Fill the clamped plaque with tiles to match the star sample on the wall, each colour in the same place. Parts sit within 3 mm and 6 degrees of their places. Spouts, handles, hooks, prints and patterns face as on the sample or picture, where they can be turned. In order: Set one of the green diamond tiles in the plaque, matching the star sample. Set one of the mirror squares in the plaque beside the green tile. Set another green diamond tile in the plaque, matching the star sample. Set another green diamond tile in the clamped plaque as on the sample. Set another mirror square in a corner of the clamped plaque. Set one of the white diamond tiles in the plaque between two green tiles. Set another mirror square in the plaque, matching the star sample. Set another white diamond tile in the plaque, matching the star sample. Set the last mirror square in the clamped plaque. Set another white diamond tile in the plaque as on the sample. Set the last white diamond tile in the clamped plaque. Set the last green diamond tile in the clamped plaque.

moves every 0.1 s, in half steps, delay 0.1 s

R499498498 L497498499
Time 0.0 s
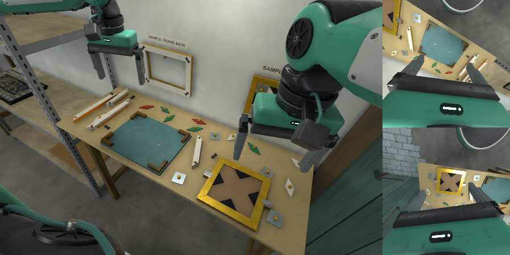C542 R539569309500600500401499517110e547502216 L453567373500600500402500518110e360523372

Re515520502
Re532548502
R498498497e543568504
Re545574508
Re542576512 L498498497
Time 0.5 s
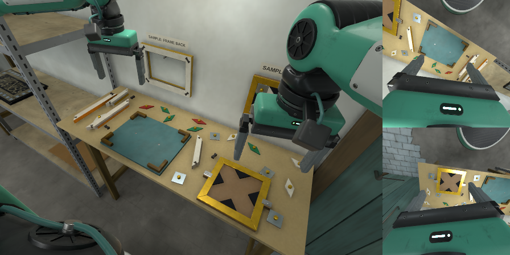C542 R539569309499600500402499517110e552510216 L453567374500600500402500518110e360523372

Re538574517
Re535572519
Re531568521
Re527564521
R498498497e522558521
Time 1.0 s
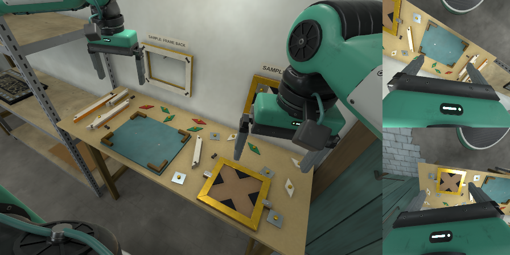C542 R539569309499600500401499517110e561529219 L453567373500600500402500518110e360523372

Re520554521
R499498498e516546523
Re514542519
Re511536519
Re509530515
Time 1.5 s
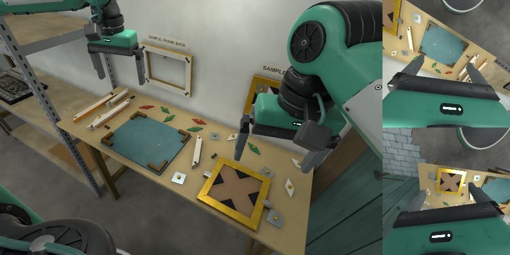C542 R539569309499600500401499517110e565542223 L453567373500600500402500518110e360523372

R498500497e508530514
Re507528512
hold
Re506518510
Re507522515
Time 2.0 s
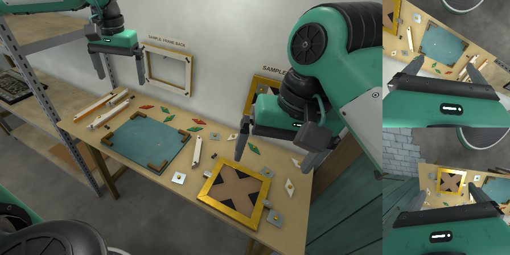C542 R539569309499600500401499517110e567548226 L453567373500600500402500518110e360523372

hold
Re504514510 Le503504501
hold
R491502508503500501460e506512517 L490498492
R482508525503502501460 L477498481
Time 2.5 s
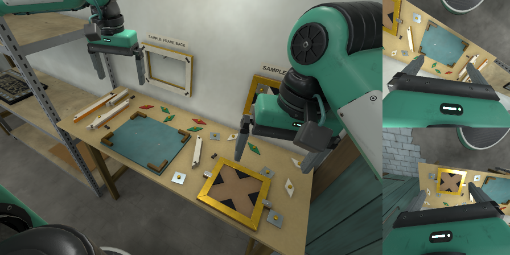C542 R539569309500600500401500517110e568552228 L453567373500600500402500518110e360523372

R473516544502502499460 L461498470
R466522563502504499460 L450498460
R460528576503504498460 L440500452
R453530585506504499460e511490587 L432498443e443492499
R450532591506504499460 L426498437e437488496
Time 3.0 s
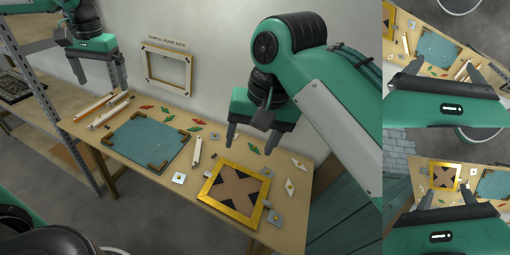C542 R531575324500600502402500520070e571553243 L441567364501600500402501518110e350523372

R449532592506504499500 L423498435
R449536592506504499467 L422500437
R450534594506504499500 L425498438
R450534594506504499500 L431498441
R450534594506506499500 L440498448
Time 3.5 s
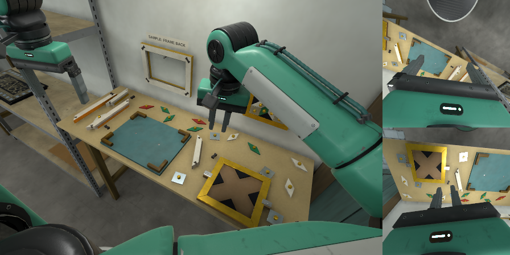C542 R518585349502600507403500523022e571552269 L422567348501600500402501518110e333521371

R450534594506506499500 L450498456
R451534593506504499500e470508593 L459498467e468494489
R451534593508504498500e466506591 L472498477
R450532594508504498500
R450534594506504499500
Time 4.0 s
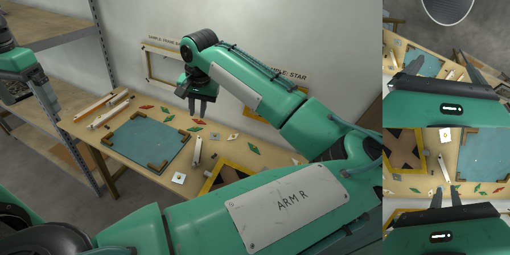C542 R505595374504599511404500528022e564554295 L411567339501600500402501518110e323520368

R451534596506504499500
R452534595506506499500
R451532593506506499500
R450532594508504498500
R450534594508504498500 L498498497
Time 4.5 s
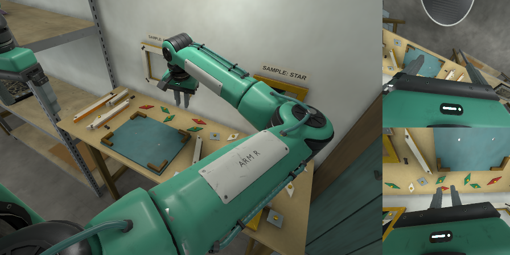C542 R492604399505599515405500532022e550559317 L411567339500600500402500518110e323520368

R452534595506504499500
R454534594506504499500
R453538592506504499500
R452542590506504499500
R456548585506504499500
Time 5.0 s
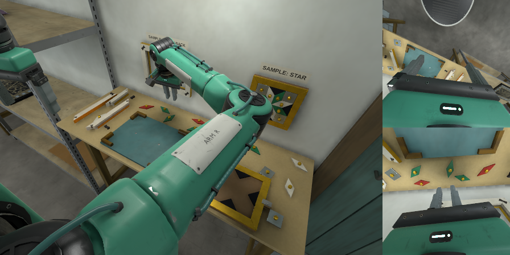C542 R479615424508598519407500536022e531563335 L411567339500600500402500518110e323520368

R461556578508504498500
R470562563506504499500
R479562543506504499500
R491552524e462520514
R498536508
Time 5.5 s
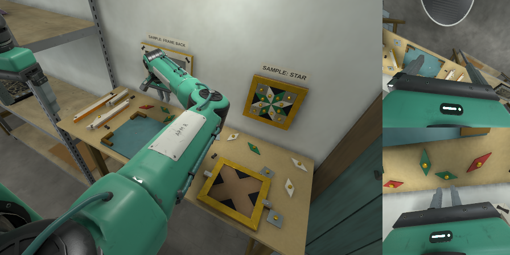C542 R470631441510597523408500539022e511571346 L411567339500600500402500518110e323520368

R503518501
hold
hold
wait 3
R501496497
R500496496 L500498496
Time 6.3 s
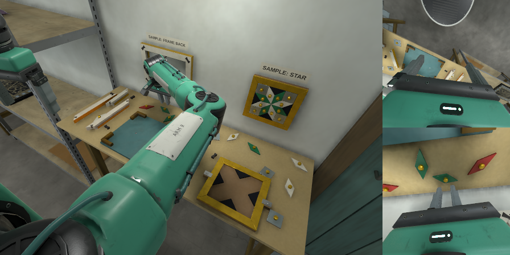C542 R470634442510597524408500539022e509572346 L411567339500600500402500518110e323519368

hold
hold
hold
R498512497
R497524495500498500500
R497528495
